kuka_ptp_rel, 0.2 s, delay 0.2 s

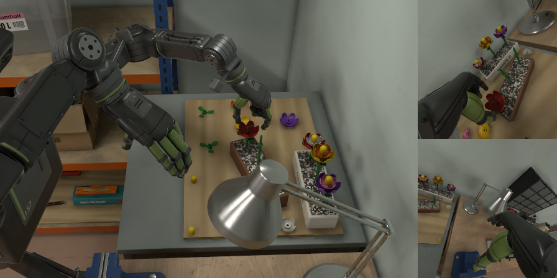R joints 146 20 -95 92 -74 100 -97, 401 -50 396, 0 0 -100, 97 -25 0, 96, tips 15 -12 123, 21 106 124, 4 106 125, -13 107 122, -28 104 102. L joints 92 58 -75 90 77 -75 24, 564 318 153, -5 1 -100, -99 14 5, 35, tips 15 -12 124, 15 -81 126, 7 -44 74, -10 -41 65, -21 -39 59. Torso joints 381. Base. Camera 567 -610 998, -9 71 -70, 99 13 0

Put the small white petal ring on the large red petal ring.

L: GRIP(36.4)
